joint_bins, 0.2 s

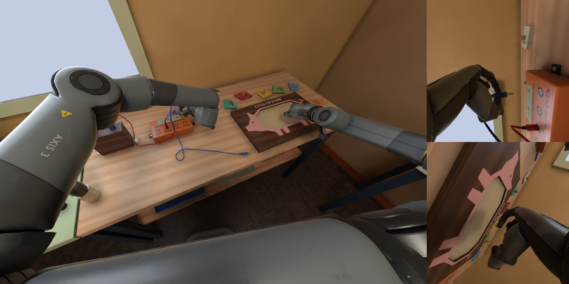R joints 8 88 -35 86 -67 2 68, 607 -526 117, 68 -61 -40, 54 79 -28, 28, tips 17 16 108, 27 77 109, 6 44 75, -13 40 66. L joints 96 17 -108 66 -145 85 -119, 688 67 141, 33 79 -51, -94 22 -27, 1, tips 17 -33 107, 25 -55 108, 6 -45 63, -14 -43 56. Torso joints 756. Base. Head -9 53. Camera 123 -12 600, 59 -9 -80, -16 -99 0

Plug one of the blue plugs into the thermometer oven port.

128 126 128 127 127 128 127 74 128 128 128 128 128 128 128 128 128 128 128 128 121 119 120 116 126 123 136 0 128 128 128 128 128 128 128 128 128 128 128 128 130 128 128 128 128 128
